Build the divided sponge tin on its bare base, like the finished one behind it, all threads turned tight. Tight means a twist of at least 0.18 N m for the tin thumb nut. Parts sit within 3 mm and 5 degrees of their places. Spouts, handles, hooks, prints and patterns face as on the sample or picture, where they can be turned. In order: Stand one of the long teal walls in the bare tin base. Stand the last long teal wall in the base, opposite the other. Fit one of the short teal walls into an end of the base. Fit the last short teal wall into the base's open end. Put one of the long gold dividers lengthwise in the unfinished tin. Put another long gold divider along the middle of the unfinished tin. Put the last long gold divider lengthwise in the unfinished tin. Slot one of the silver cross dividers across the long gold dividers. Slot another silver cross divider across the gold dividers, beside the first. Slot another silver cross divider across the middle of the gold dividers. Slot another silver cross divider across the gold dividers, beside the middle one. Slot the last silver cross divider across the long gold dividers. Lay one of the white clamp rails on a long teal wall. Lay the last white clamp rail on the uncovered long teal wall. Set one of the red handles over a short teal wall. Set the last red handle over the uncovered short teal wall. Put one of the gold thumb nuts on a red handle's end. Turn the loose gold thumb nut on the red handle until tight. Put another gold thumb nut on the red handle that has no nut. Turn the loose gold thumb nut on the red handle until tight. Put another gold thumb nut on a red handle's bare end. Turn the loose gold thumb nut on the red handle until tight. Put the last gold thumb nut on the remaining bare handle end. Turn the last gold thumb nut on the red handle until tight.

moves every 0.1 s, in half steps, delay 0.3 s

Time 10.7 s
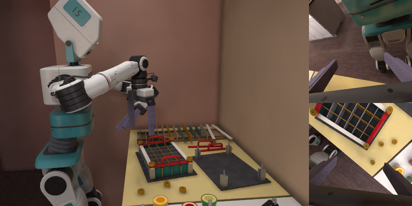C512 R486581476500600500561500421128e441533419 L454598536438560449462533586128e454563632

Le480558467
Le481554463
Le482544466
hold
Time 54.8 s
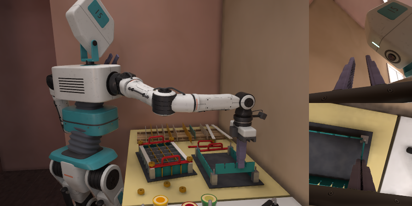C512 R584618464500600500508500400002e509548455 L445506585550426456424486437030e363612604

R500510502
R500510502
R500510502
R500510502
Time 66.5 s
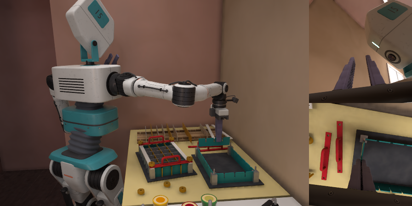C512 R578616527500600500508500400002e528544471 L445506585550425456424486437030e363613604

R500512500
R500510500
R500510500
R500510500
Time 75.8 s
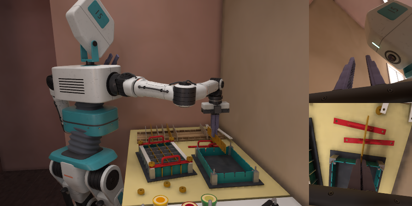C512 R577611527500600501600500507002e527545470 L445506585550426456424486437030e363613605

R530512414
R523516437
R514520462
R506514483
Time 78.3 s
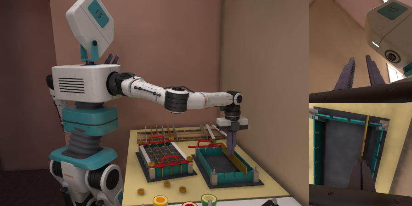C512 R586623502500600501600500508002e521548464 L445506585550426456424486436030e363612604

R500510500
R500510500
R500512500
R500512500
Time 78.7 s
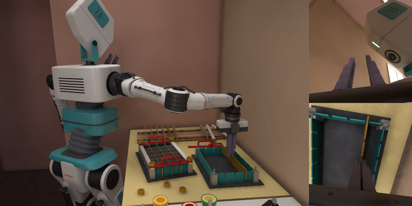C512 R586625502500600501600500508002e521548464 L445506585550426456424486436030e363612604

R500510500
hold
hold
R500502500500500500518
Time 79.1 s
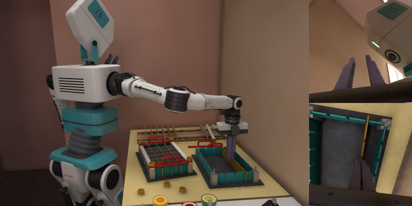C512 R586628502500600501600500508002e522548464 L445506585550426456424486436030e363612604

hold
hold
hold
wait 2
R500496500
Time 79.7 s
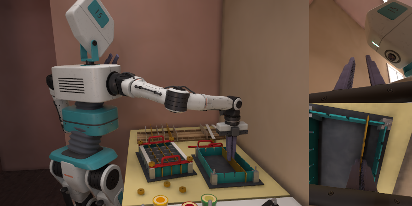C512 R586628502500600501600500508020e522548464 L445506585550426456424486436030e362612604

R500480500
R497462504e496506497
R485448522
R473444543
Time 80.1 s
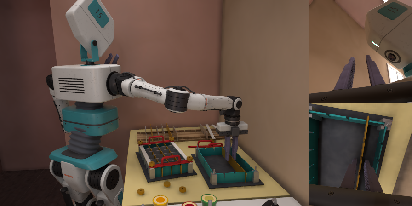C512 R586627502500600501600500508020e521548464 L445506585550426456424486437030e363612604

R458458565
R449474581500500502500
R445486589e514500513
R443492589e520502520
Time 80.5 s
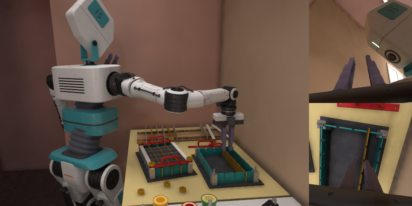C512 R580616510501600501600499508020e521548464 L445506585550425456424486437030e363612604

R445496591
R443498589
R443498590
R443500589
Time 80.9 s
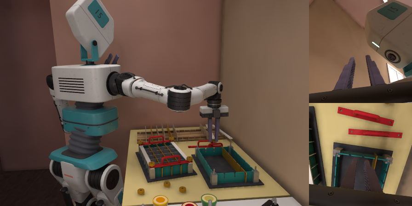C512 R568614530500600500600500508020e525547468 L445506585550425456424486437030e363613604

R443500589
R443500589
R445500589
R445500589502502500500
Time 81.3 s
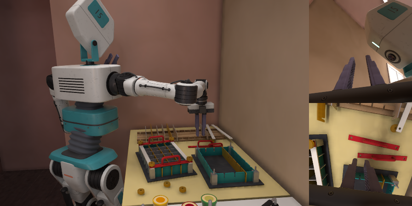C512 R554613552500600500600500508020e533542478 L445506585550425456424486436030e363612604

R445500589
R443500589e529476589
R443500590e525474597
R445500591e518478602
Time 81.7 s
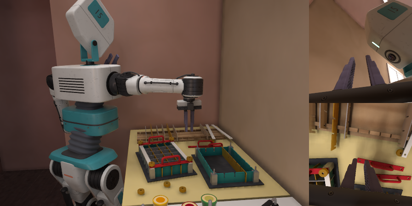C512 R544614569500600500600500507020e541538494 L445506585550425456424486436030e363612604

R445504589e511482598
R446504587
R448508583
R452512574
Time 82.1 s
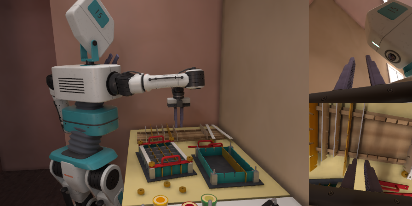C512 R531614588500600500600500507020e546533516 L445506585550425456424486437030e363613604

R467520551
R482524529500500500500
R494518511
hold
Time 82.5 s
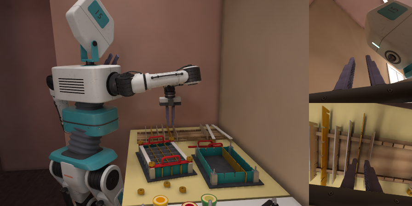C512 R521617604500600500600500507020e545532534 L445506585550425456424486437030e363613605

hold
hold
R500510500
R500522500
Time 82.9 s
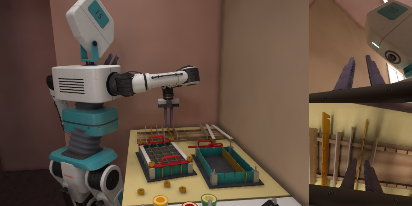C512 R521619605500600500600500507020e544533536 L445506585550425456424486437030e363613605

R500532498500502500500
R500532500
R500526500
R500516500
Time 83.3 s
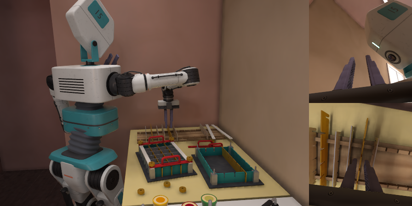C512 R521624605500600500600500506020e544535537 L445506585550426456424486436030e363613605

hold
R500502500
R500500500500500500480
hold
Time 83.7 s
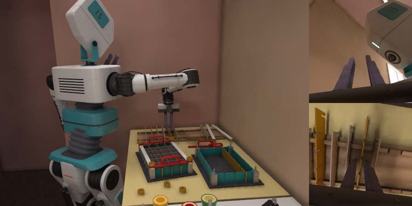C512 R521627605500600500600500506020e544536538 L445506585550426456424486436030e363613605

hold
hold
hold
hold
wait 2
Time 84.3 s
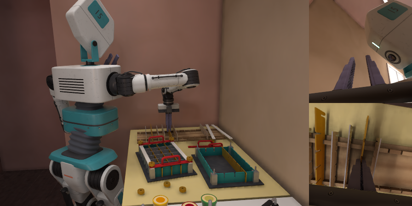C512 R521627605500600500600500506002e544537538 L445506585550426456424486436030e363613605

R500480500
R500456498e502480488
R504432493e502468480 Le499498496
R510422482e502466468
R524436452
